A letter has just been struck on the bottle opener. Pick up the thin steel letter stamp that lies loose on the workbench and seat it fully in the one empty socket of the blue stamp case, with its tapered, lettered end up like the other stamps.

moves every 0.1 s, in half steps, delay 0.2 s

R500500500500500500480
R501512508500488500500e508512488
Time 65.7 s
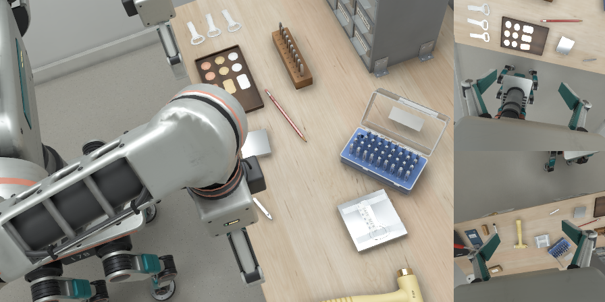C560 R477665311500600500472500596144e399617284 L443686416500600500528500404144e400636487

R503532518502468502460e520528476
R508562533502442502460e531540470
R510588547504418501460e539546471
R513604559506400501468
R512612565508392501460
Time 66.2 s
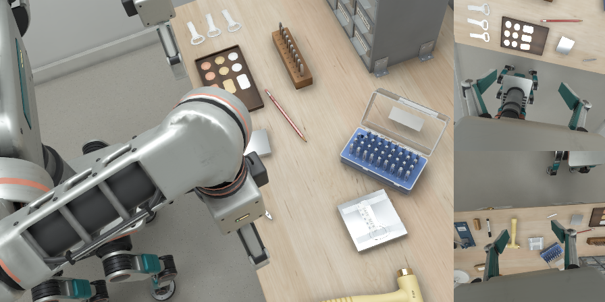C560 R478671315499600500453499588098e402620281 L443686416500600500528500404144e400636487

R512616565508390499500
R512618565510390498471
R512618567510390498500
R510618567510388498500e557550500
R510620567509388496500e560552505
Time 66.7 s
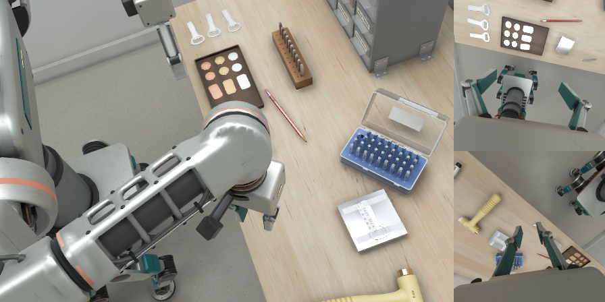C560 R481695328497600504405496530027e412629278 L443686416500600500528500404144e400636487

R510620565509390496500
R508604555509404494500
R506578544508428497500
R503546526506456497500
R502522512
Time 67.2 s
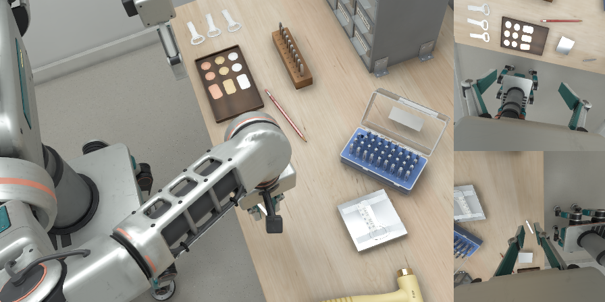C560 R483716340495600506408497461026e424638281 L443686416500600500528500404144e400636487

hold
hold
hold
hold
R502528502502500500493
R505556503
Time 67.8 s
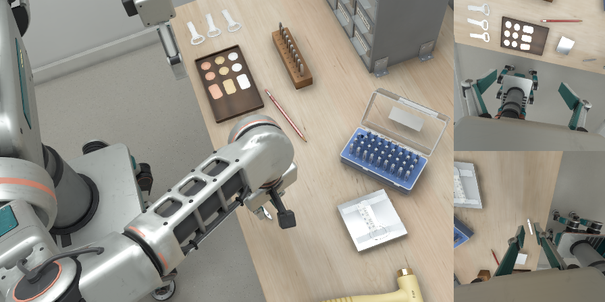C560 R483722343495600507417500444026e427641282 L443686416500600500528500404144e400636487

R504578501500498500500
R502578502e522534500
R500564502
R500546500
R500526500
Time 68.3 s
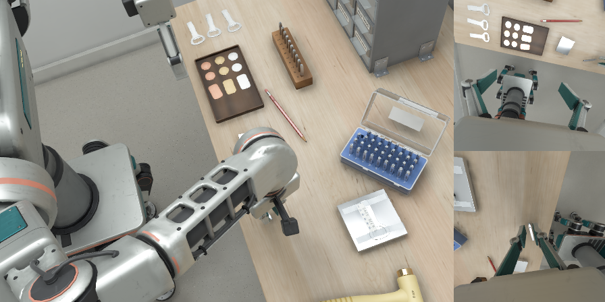C560 R484733343495600507418499443019e430645282 L443686416500600500528500404144e400636487

hold
hold
hold
hold
R500504500500500500491
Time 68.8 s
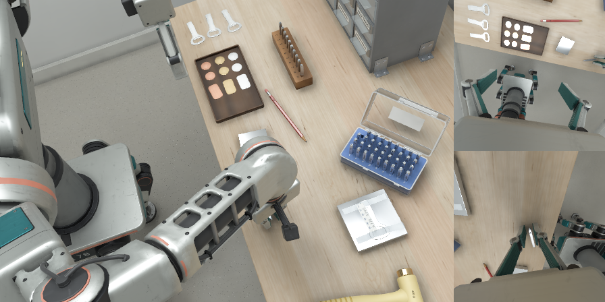C560 R484738344495600507418500443019e431647281 L443686416500600500528500404144e400636487

R500504500500500500491
R500504500500500500491
hold
R500502500500500500490
hold
hold
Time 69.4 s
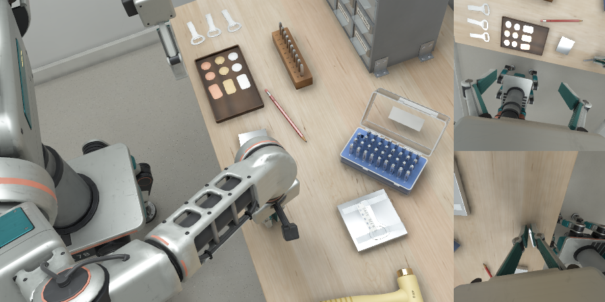C560 R484739344495600507418500443009e431647281 L443686416500600500528500404144e400636487

hold
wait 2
R507476505503494495500
R516452511508486486500
R531432523513470473500
R544432531519456460500
